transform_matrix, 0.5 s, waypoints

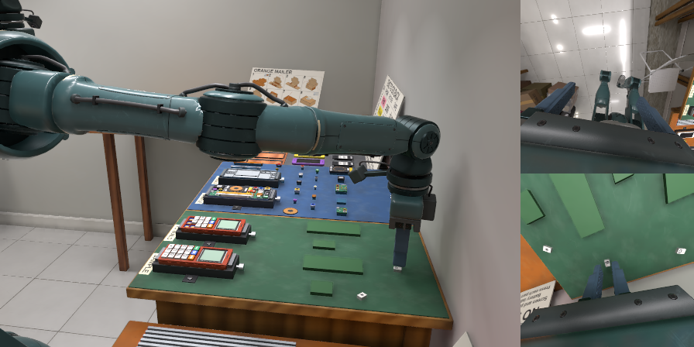R 358 -721 33, 0 0 -100, 98 18 0, 18. L 313 162 269, 0 0 -100, 0 -100 0, 110. Base. Camera -349 -828 428, 83 44 -34, 47 -88 0
right matrix: -0.181 0.983 -0.004 0.358 0.983 0.181 -0.004 -0.721 -0.003 -0.005 -1.000 0.033; gripper: 0.018
left matrix: 1.000 0.002 0.000 0.313 0.002 -1.000 -0.001 0.162 0.000 0.001 -1.000 0.269; gripper: 0.110
base: 0.000 0.000 0.000

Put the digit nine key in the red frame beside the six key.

right matrix: -0.174 0.985 -0.004 0.359 0.985 0.174 -0.009 -0.718 -0.008 -0.005 -1.000 0.017
